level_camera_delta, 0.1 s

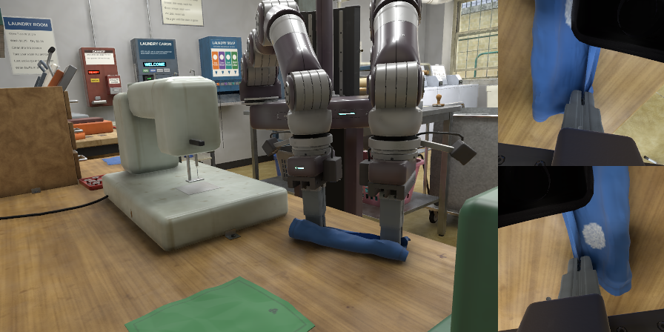R 102 231 578, 4 100 -2, -54 1 -84, 2. L 206 230 510, 0 100 0, 54 0 84, 2. Camera 1029, -1 21 98, 100 6 0

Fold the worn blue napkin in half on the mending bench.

R498506499501500501501 L499505498500500500502
